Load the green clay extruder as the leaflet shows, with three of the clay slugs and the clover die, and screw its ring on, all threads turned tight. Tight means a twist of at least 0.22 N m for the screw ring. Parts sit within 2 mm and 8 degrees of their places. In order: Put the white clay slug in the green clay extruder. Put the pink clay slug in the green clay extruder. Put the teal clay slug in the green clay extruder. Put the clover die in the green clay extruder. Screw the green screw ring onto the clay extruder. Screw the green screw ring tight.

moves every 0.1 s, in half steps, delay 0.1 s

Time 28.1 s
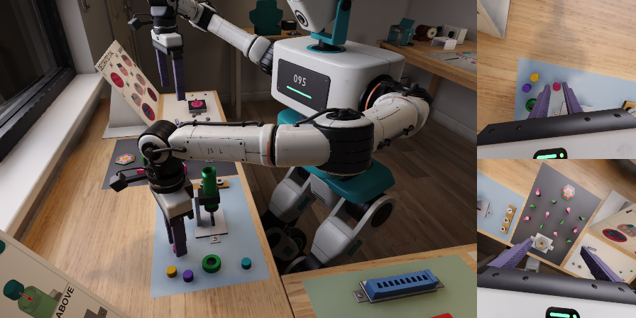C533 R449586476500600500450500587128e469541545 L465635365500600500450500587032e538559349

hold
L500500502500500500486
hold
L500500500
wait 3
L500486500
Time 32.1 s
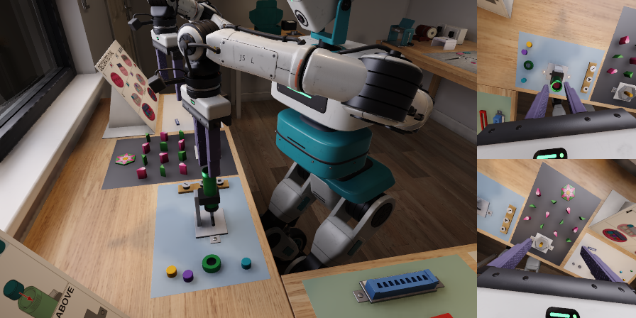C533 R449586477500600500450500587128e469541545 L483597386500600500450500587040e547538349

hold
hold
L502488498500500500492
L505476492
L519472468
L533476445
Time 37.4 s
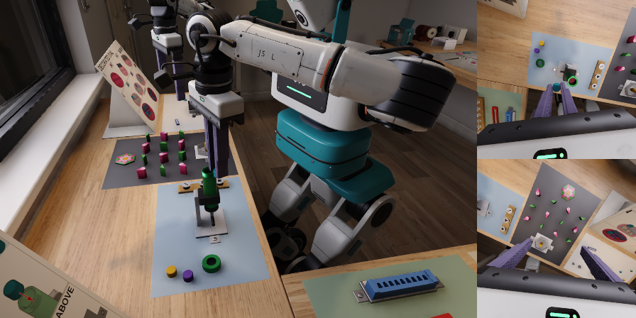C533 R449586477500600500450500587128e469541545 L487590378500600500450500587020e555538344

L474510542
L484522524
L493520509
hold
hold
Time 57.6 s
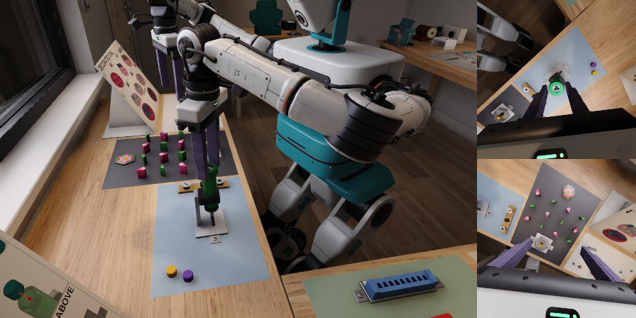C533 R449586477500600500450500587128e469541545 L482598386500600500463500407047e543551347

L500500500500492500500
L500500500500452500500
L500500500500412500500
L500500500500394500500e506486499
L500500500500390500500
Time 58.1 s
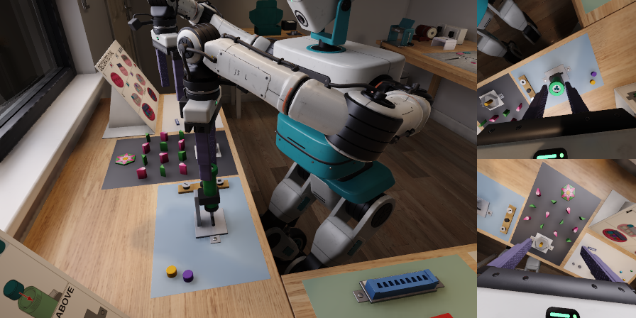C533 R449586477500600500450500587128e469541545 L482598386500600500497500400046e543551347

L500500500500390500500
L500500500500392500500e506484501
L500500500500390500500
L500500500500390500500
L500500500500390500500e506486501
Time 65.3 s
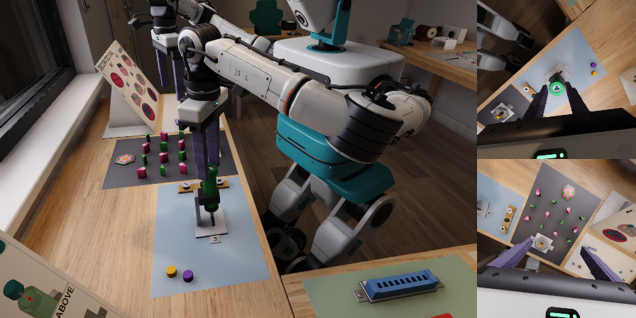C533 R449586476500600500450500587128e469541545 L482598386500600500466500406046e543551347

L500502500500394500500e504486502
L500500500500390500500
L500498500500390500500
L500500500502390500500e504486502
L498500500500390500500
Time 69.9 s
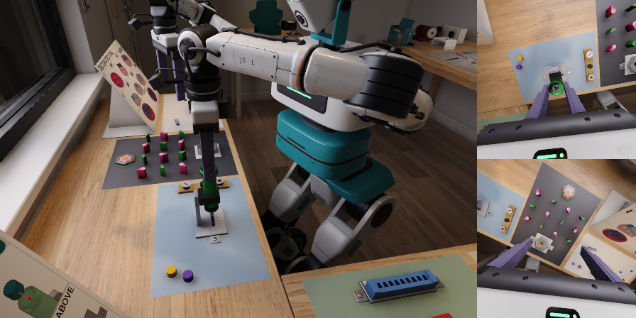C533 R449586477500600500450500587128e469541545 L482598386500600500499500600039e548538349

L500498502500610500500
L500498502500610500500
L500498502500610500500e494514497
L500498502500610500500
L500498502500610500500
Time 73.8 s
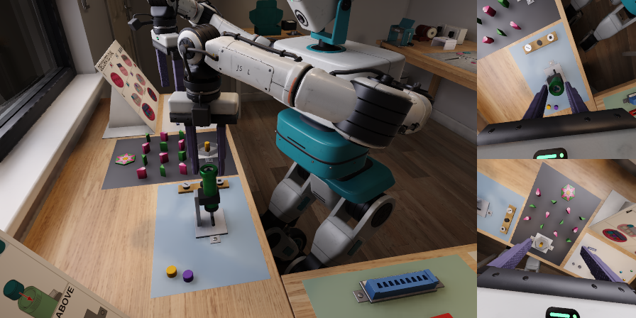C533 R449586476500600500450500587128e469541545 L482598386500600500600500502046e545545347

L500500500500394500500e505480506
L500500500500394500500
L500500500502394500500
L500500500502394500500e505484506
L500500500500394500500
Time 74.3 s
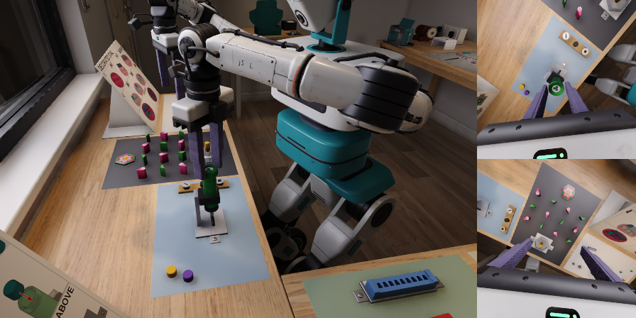C533 R449586477500600500450500587128e469541545 L482598386500600500551500586046e547541348

L500498500500394500500
L500500500500394500500e505480508
L500500500500392500500
L500500500500394500500e507478507
L500500500502394500500
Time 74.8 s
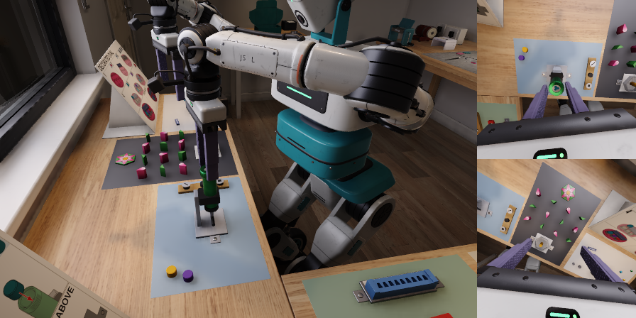C533 R449586476500600500450500587128e469541545 L482598386500600500454500589046e548536350

L500500500502394500500
L500500500500394500500e507478511
L500500500500394500500
L500498500500400500500e507476513
L500500500500438500500
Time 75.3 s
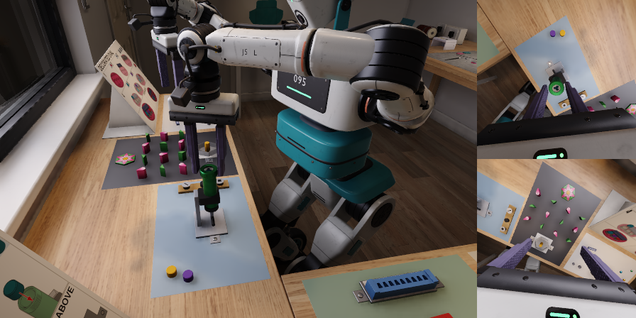C533 R449586477500600500450500587128e469541545 L482598386500600500400500508046e550530353

hold
L500500500500498500500
hold
L500500500500500500484
hold
hold
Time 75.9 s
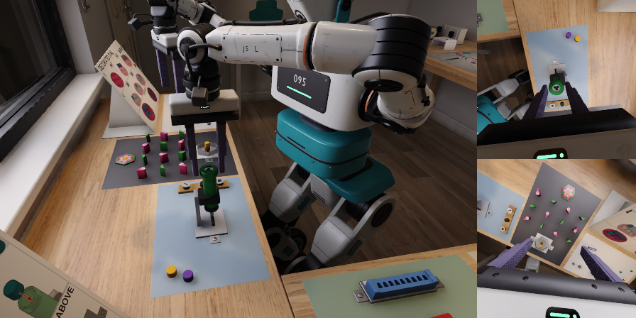C533 R449586476500600500450500587128e469541545 L482598386500600500402500480046e550528354

hold
L500500500500508500500
L500500500500546500500
L500500500500586500500
L500500500500602500500e495520488
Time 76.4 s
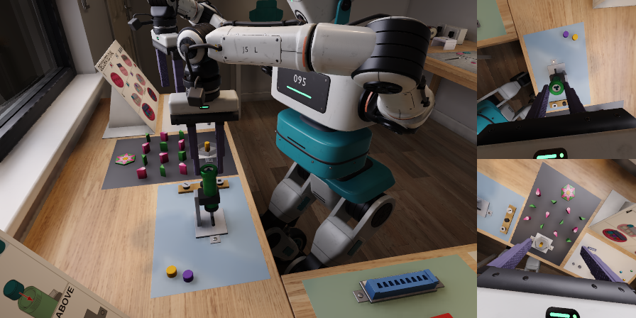C533 R449586477500600500450500587128e469541545 L482598386500600500400500495039e550529353

L500500500500604500500
L500500500500606500500e495520490
L500500500500606500500
L498500500500606500500e495518492
L498500500500606500500
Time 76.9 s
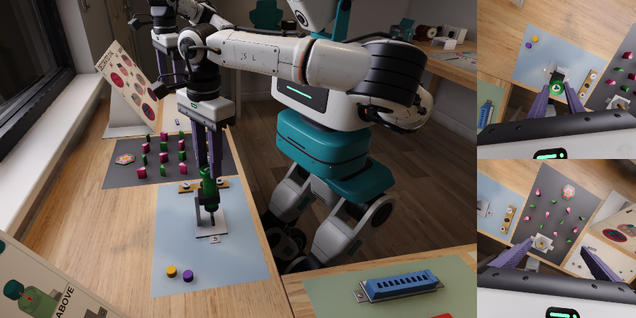C533 R449586477500600500450500587128e469541545 L483598386500600500441500581039e548535350

L498500500500606500500
L498500500500606500500e495516494
L498500500500606500500
L498500502500608500500
L498500502500608500500e496514496
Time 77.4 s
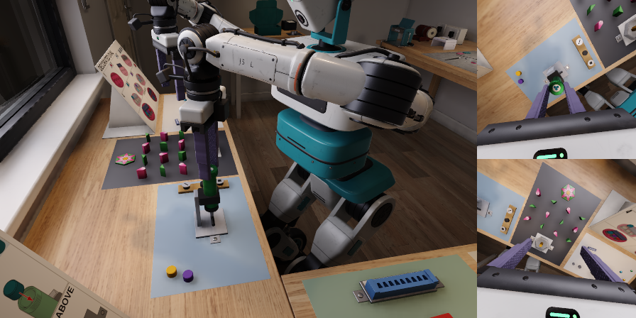C533 R449586476500600500450500587128e469541545 L483598386500600500537500593039e547540349

L498500502500606500500
L498498502500606500500
L498498502502606500500e496514498
L498498502502606500500
L500498502500606500500
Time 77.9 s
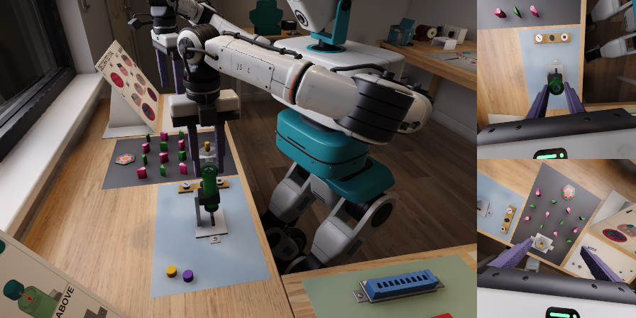C533 R449586476500600500450500587128e469541545 L482598386500600500599500517039e545545348

L500498504500606500500e496510498
L500498504500606500500
L500498502500596500500
L500498502500584500500
L500500500500572500500e498504500
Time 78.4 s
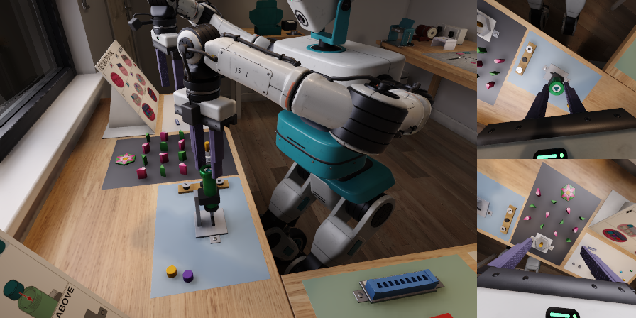C533 R449586476500600500450500587128e469541545 L482598386500600500570500429039e544549347

L500500500500564500500
L500500500500558500500
L500500502500548500500
L500500502500528500500
hold
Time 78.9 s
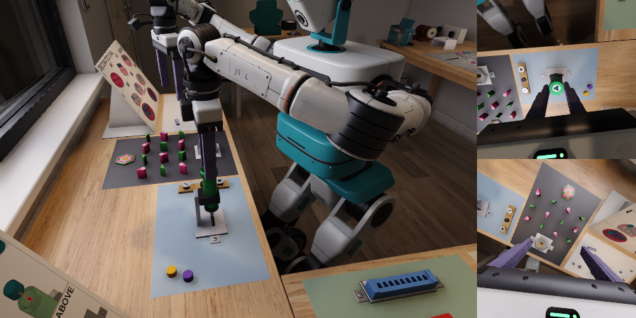C533 R449586476500600500450500587128e469541545 L482598386500600500521500402039e543550347

hold
L500500500500504500531
hold
hold
hold
hold
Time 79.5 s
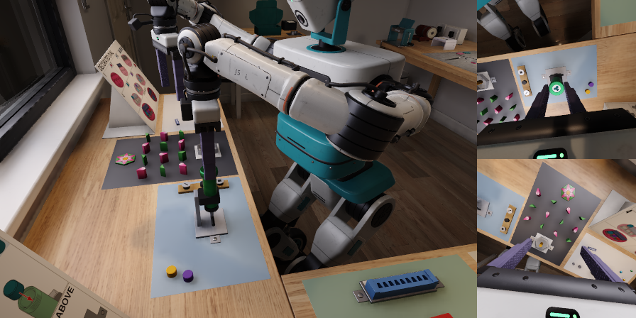C533 R449586477500600500450500587128e469541545 L482598386500600500517500401051e543551347

hold
L500498500
L500490500e504486502
L500478500e507472505
L500458500e507460511
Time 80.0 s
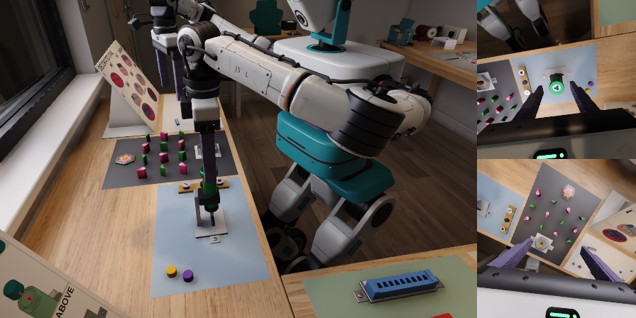C533 R449586476500600500450500587128e469541545 L482597386500600500516500401070e543549347

L500440500e508450517
L500428500e508444521
L500428500e508444525
L500440500e508452523
L500452500e506466520
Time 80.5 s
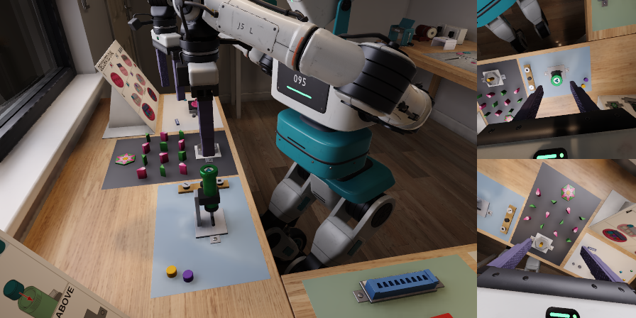C533 R449586476500600500450500587128e469541545 L482580386500600500516500401070e546536352

L500468500
L500482500
L500492498
hold
hold
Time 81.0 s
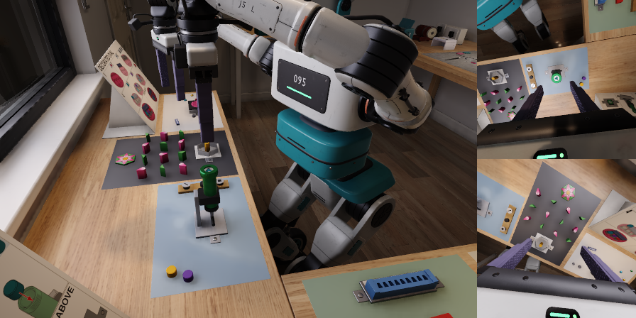C533 R449586477500600500450500587128e469541545 L482573386500600500516500401070e546531355

hold
hold
hold
hold
hold
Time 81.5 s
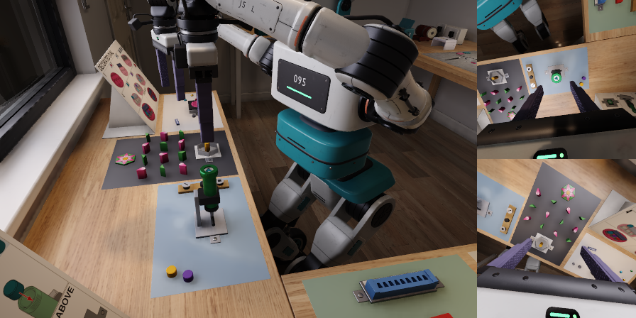C533 R449586476500600500450500587128e469541545 L482573386500600500516500401070e546531355

hold
hold
hold
hold
hold
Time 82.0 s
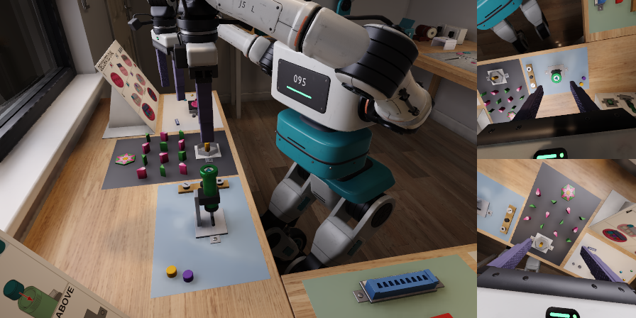C533 R449586476500600500450500587128e469541545 L482573386500600500516500401070e546531355

done
